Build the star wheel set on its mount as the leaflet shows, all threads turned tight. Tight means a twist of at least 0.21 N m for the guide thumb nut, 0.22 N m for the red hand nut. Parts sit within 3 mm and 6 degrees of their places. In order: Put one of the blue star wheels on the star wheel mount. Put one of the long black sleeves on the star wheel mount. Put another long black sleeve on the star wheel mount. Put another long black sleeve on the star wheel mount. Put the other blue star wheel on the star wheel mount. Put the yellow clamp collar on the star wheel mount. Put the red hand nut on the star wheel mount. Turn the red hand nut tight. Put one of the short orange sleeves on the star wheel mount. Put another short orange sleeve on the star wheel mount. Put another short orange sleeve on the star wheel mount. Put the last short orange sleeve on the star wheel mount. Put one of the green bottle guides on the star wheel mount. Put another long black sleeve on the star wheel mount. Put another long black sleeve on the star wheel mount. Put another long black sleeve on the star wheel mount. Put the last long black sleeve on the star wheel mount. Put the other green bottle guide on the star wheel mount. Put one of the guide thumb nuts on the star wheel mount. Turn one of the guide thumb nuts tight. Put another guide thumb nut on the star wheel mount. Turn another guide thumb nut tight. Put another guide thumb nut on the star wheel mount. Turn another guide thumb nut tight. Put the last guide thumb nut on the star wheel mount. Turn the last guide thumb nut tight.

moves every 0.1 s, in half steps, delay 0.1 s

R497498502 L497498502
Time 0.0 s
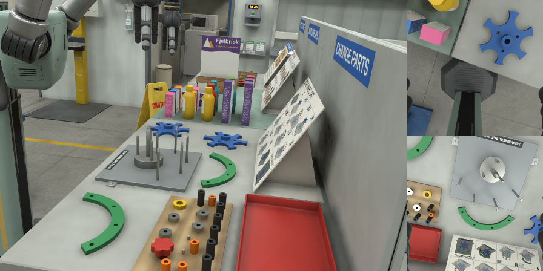C520 R464525500500600499486501599126t500425645i523574647m500574647r477574647e394461544 L471546629500600500514500401126t500576645i523426647m500426647r477426647e400476664

B501497499
B504491495
B509481490
B513471485
B517462481
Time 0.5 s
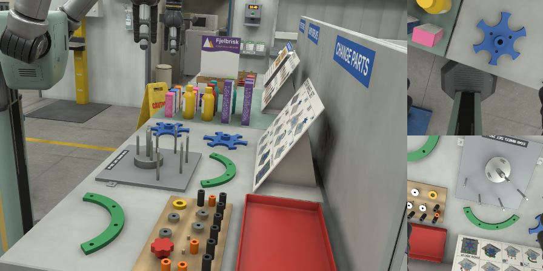C520 R464524494500600499488501599126t500425645i523574647m500574647r477574647e395462539 L474546622500600499512499401126t500576645i523426647m500426647r477426647e403477658

B520455477
B523448474
B524443472
B525441470
B526439469
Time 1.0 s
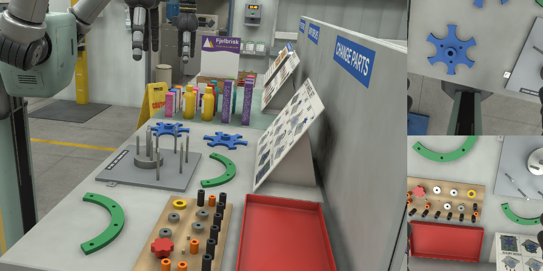C520 R468525455500600499497501600126t500425645i523574647m500574647r477574647e402462510 L489546582500600500502500400126t500576645i523426647m500426647r477426647e421476628

B526438468
B526439469
B525442470
B523447473
B521452476
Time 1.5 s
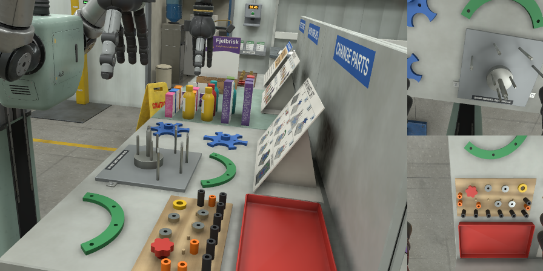C520 R466526408499600500509500600126t500425645i523574647m500574647r477574647e407461471 L502546532500600500491500400126t500576645i523426647m500426647r477426647e439476586

B519458479
B515467483
B511476487
B506486492
hold
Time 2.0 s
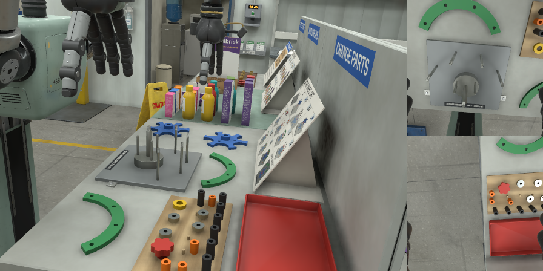C520 R463526382499600500516500599126t500425645i523574647m500574647r477574647e408461447 L507546503500600500484500401126t500576645i523426647m500426647r477426647e449476560

hold
hold
hold
hold
hold
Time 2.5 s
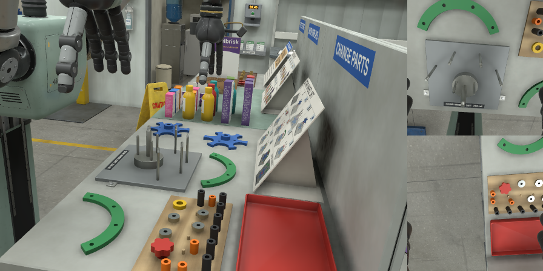C520 R462525383500600499516501599126t500425645i523574647m500574647r477574647e408461445 L506546504500600499484499401126t500576645i523426647m500426647r477426647e449476557

hold
hold
hold
hold
hold
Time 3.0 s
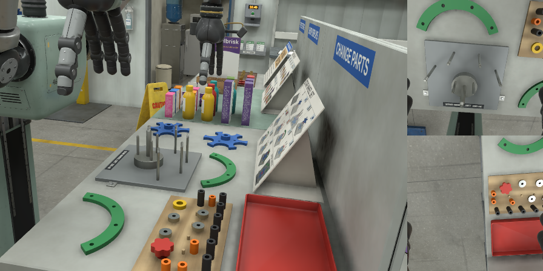C520 R462525382500600499516501599126t500425645i523574647m500574647r477574647e408461445 L506546503500600500484500401126t500576645i523426647m500426647r477426647e449476557

Ri500506498r500506498
Ri500516492r500516492
Ri500516492r500516492
Ri500521486r500521486
Ri500515489r500515489
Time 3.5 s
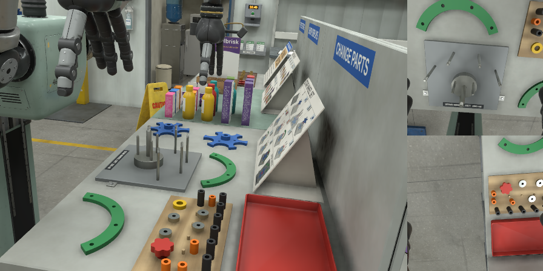C520 R462525382499600499516501599126t500425645i523589640m500574647r477589640e408461445 L507546503500600500484500401126t500576645i523426647m500426647r477426647e449476557

Ri500511491r500511491
hold
hold
hold
Li500495498r500495498
Li500485492r500485492
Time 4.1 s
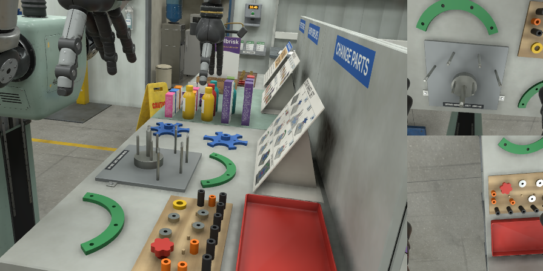C520 R462525382499600499516501599126t500424645i523602629m500574647r477602629e408461445 L507546503500600500484500401126t500576645i523426647m500426647r477426647e449476557

Li500483491r500483491
Li500478486r500478486
Li500484489r500484489
Li500490492r500490492
hold
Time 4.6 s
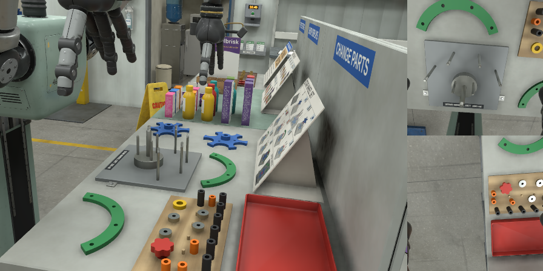C520 R462525382499600499516501599126t500424645i523602629m500574647r477602629e408461445 L507546503500600500484500401126t500576645i523400632m500426647r477400632e449476557

hold
R486502481494506506500t500502500m500498500 L503514524500486500500t500498500m500502500e510500520
R474504455488510515500t500505500m500495500 L510532546500470500500t500494500m500506500e523504545
R465502440482514523500t500508500m500492500 L516546563500456500500t500491500m500509500
R457500428477516531500t500510500m500490500 L519552573500448500500t500490500m500510500
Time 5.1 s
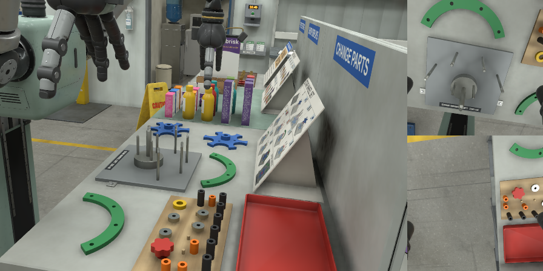C520 R458526375492600494521508598124t500428645i523602629m500570647r477603629e411463444 L508551509500600500499500400123t500572645i523398629m500431647r477398629e451476562

R446490413470520540500t500510500m500490500 L522558581500442500500t500490500m500510500e540522576
R437478407464522548500t500509500m500490500 L522560585500440500500t500492500m500510500e532522574
R436460408458522557500t500507499m500490499 L522562588500436500500t500493500m500510500e532528574
R447444422455520561500t500506499m500489499 L521562586500438500500t500494500m500511500
R466430441452518563500t500506500m500489500 L523564590502438499500t500494499m500511500
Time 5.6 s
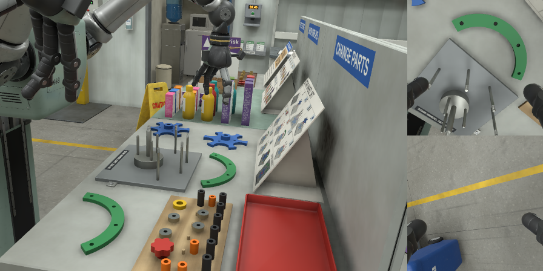C520 R443520351449581471527547584094t500441645i523603629m500553647r477603629e429475441 L514567531500600499553500415095t500559646i523398629m500447647r477398629e461482583

R487422461451514566500t500507500m500489500 L523564590502438499500t500493499m500511500
R513418480452510567500t500508500m500489500e567602487 L523564587499436498500t500492500m500511500
R535420495452508567500t500509500m500489500e557604481 L522564588500436500500t500492500m500511500
R555428513452506567500t500509499m500489500e548602482 L522562585500438500500t500491500m500505500
R572436526452504567500t500509499m500488500e538600481 L522562585502438499500t500491500m500505500
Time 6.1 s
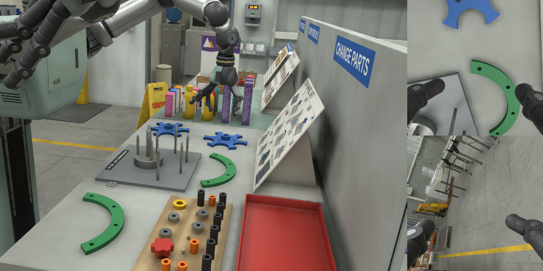C520 R445499343413522456494585553068t500451645i523603629m500537646r477603629e447499438 L521586554500600500591500459069t500549645i523398629m500463647r477398629e467494603

R585448539452504567500t500509500m500488500e531602481 L520560582502442499500t500491500m500504500
R592456549450506567500t500509500m500495500e522602479 L519556576500446500500t500491500
R587456557448510563500t500510500m500495500e513596475 L517548565499452498500t500495500m500501500
R574450562446516557500t500511500e500584467 L513540555499460498500t500493499i500502502m500513497r500502502
R554432568442522550500t500512500e485558453 L510530546500468500500t500499500i500499500m500501500r500499500
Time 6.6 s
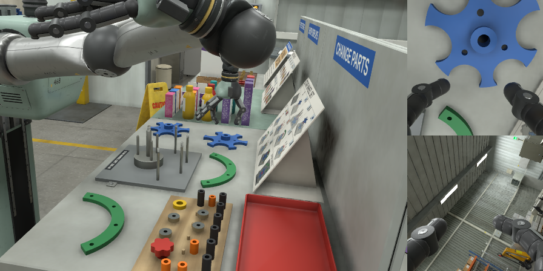C520 R469484355418451469445582516044t500464645i523603629m500525646r477603629e455525434 L527601574500600500600500509054t500538645i523398629m500467647r477398629e469506616

R541418573437526546500t500502500m500496499e471528438 L507524534502474499500t500497500m500498500
R539420582435528543500t500510497i500496503m500482494r500496503e462506434 L502510518502486499500t500498500
R547438591436528545500t500502500i500500501m500500501r500500501e464496442 L499502506e504512500
R565482594439526550500t500504501m500505502e471516457
R583526592445524555500t500502501e481544469
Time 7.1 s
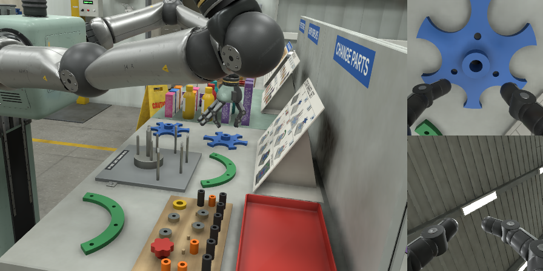C520 R484466378445420525417555492026t500473644i523601630m500517645r477601630e448532420 L528606580500600500597500525050t500535645i523399630m500468646r477399630e469510620

R590572576452522558500
R586606559455522561500
R571628538464522560500
R554642523468522558500
R542652519466520559500e425568448 L496498500
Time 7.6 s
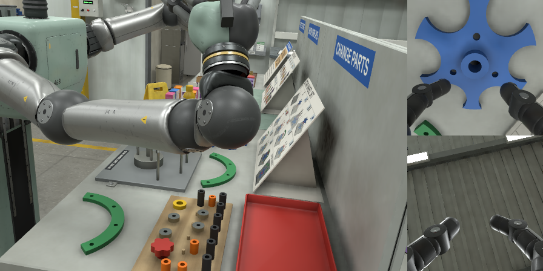C520 R507491394497422563400502498030t500475645i523602629m500523647r477602629e440552411 L529606580500600500597500525049t500535645i523399630m500468646r477399630e469511620

R535646523465516557500
R533636545460508558500
R534624570456500558500
R529598592453492553500e442444449
R525574605454486547500e465420463
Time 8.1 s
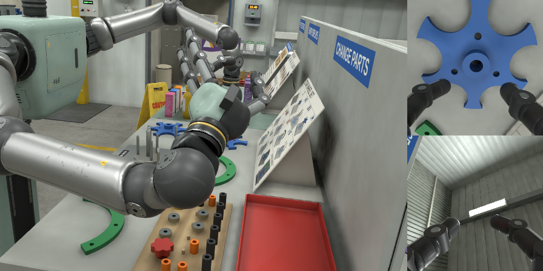C520 R519529406535459584413453514030t500475645i523602629m500523647r477602629e419561396 L528606580500600500597500525049t500535645i523399630m500468646r477399630e470510620

R519564613452482544500e489404479
R512554610450482541500
R504548606449482539500
R496546599448484537500
R487550588444486535500e537388533
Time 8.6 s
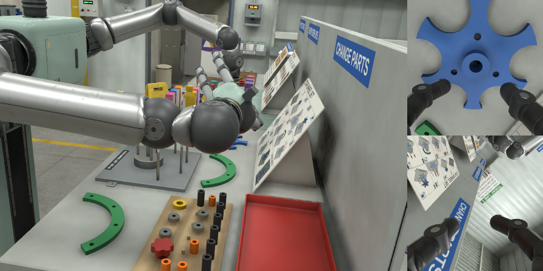C520 R523547435526511596432432526030t500475645i523602629m500523647r477602629e416537391 L528606580500600500597500525049t500535645i523399630m500468646r477399630e470511620

R477556576438488534500e541388547
R466564566428490535500e542374563
R463564542421494532500e538372576
R458560512423500527500e535396579
R454552484422504523500e531422573
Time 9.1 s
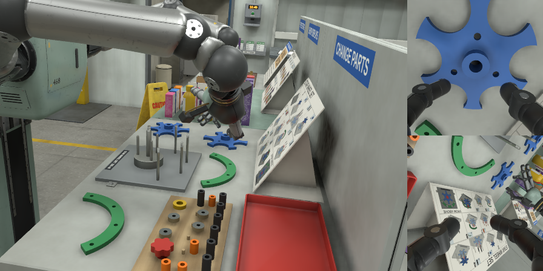C520 R515564450508570571448441562030t500475645i523602629m500523647r477602629e424507403 L528606580500600500597500525049t500535645i523399630m500468646r477399630e470511620

R450546458422506518500e526446561
R452532445427508512500e520466544
R457518442437508509500e513478532
R464508447449506506500
R474502455462506503500
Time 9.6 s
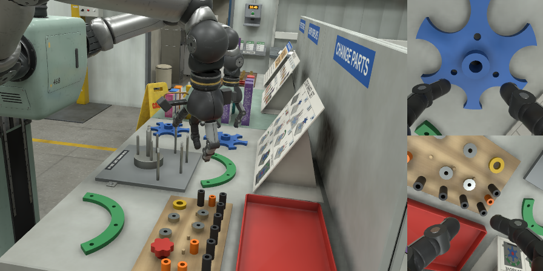C520 R503574436500599515459486590030t500475645i523602629m500523647r477602629e427493414 L528606580500600500597500525049t500535645i523399630m500468646r477399630e470511620

R484500470475504501500
R490500487488502500500
hold
hold
hold
hold
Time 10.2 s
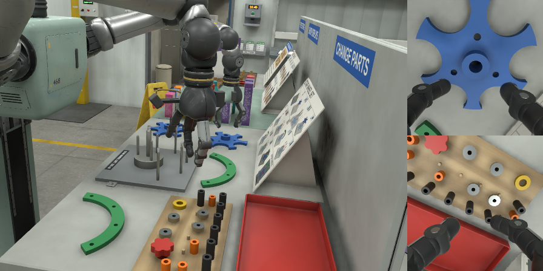C520 R500575430500600500461500592030t500475645i523602629m500523647r477602629e426490417 L528606580500600500597500525049t500535645i523399630m500468646r477399630e470511620

hold
R497498502 L496496500
hold
R497498502
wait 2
R500516514 L498516504500498500500
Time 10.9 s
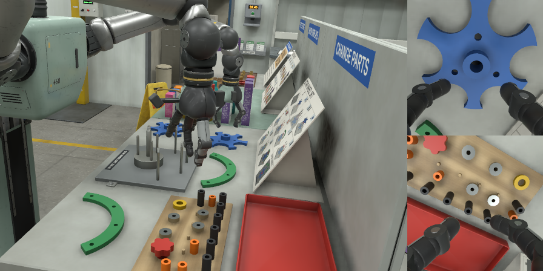C520 R500574430500600500461500592030t500475645i523602629m500523647r477602629e426490417 L528605580500600500597500525049t500535645i523399630m500468646r477399630e469510620

R503532531 L497532507
R508544542 L496540509500498500500
R511552552 L498538508t500498500m500501500
R510558557 L498530504499498498500t500495500m500505500
R509562560 L497524502t500491500m500508500
